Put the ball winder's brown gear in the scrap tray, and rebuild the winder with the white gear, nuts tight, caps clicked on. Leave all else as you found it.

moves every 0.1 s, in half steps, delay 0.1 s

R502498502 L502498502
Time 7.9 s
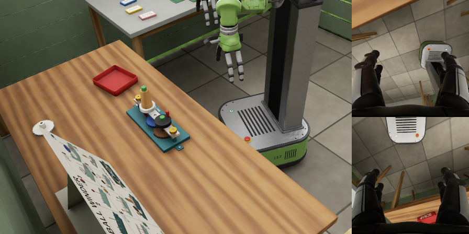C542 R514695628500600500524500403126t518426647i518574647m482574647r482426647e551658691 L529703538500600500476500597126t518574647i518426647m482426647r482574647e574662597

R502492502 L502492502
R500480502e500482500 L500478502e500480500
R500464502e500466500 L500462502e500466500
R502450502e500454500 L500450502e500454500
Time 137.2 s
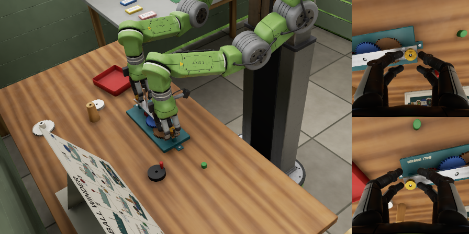C542 R448715523500600500529500404030t518477647i518523646m482523647r482477647e499666579 L472714473500600500529500404030t518523647i518477647m482477646r482523647e542663502

hold
R502498500t500505500i500496500m500495500r500506500 Lt500493499i500506499r500495500
Rt500505500i500496500m500494500r500506500 Lt500499499i500505500m500505500r500495500
Ri500496500m500499500r500501500 Lt500494498i500506498m500504499r500496499
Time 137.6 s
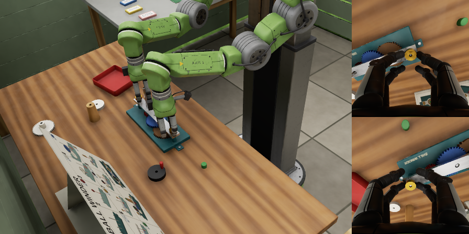C542 R448715522500600500522500402021t518482647i518519646m482519647r482481647e499666579 L472714473500600500521500402021t518519647i518481647m482482646r482518647e542663502

Ri500496500 Lt500488495i500515494m500512495r500488495
Rt500503498i500496498m500493497r500508497 Lt500482493i500522490m500518491r500481491
R500500504500486500500t500508496i500489495m500484493r500517493 L502500498500486500500t500481492i500524489m500518491r500482491
R499498508500464500500t500513494i500482492m500476490r500525490 L502498496500464500500m500511495r500488495
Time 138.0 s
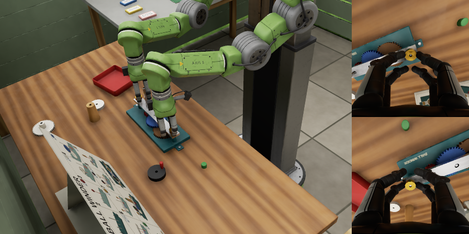C542 R448715522500600500523500403011t518487646i518514645m482518647r482481647e499666579 L472715473500600500522500403019t518517647i518483646m482494642r482506642e542663502

R497498510500432502500t500511495i500483492m500476489r500525489 L505498491500432500500r500490496
R493498513498402502500i500490495 L509498489500402500500
R489498513498384500500t500499500i500500501m500485494r500515494 L513498489500382500500
R487496511500376500500t500493503i500509504m500495499r500505499 L517498490500376500500
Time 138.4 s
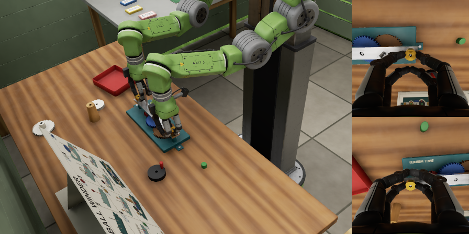C542 R447715524500600500569500428000t518493643i518505641m482517646r482483646e499664580 L473715471500600500569500428018t518517647i518483646m482494642r482505642e543660502

R485496508500376502500 L517498494500376500500
R483498506500374502500t500498501i500504501m500491497r500510497 L520498498500376500500
R482498502500376500500t500507497i500492496m500482493r500519493 L520498502500376500500e515492505
R483498496500376500500t500512495i500483492m500475489r500525489 L519498506500376500500
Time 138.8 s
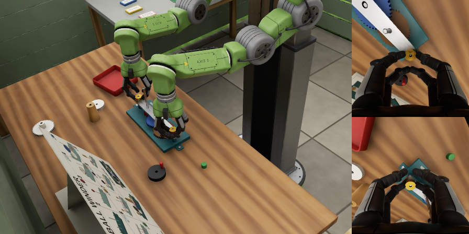C542 R443715526500600500600500507008t518488645i518512645m482518647r482482647e497660579 L476714470500600500600500507018t518517647i518483646m482494642r482505642e547658503

R485498491498376500500i500486493 L517498508500376500500
R487498489498374502500t500505498i500492496m500477490r500523490 L515498512500374500500
R491498487498374502500t500492504i500510505m500496500r500503500 L514498517500374500500
R494498484500376502500t500491504m500496500r500504500 L510498517500376500500
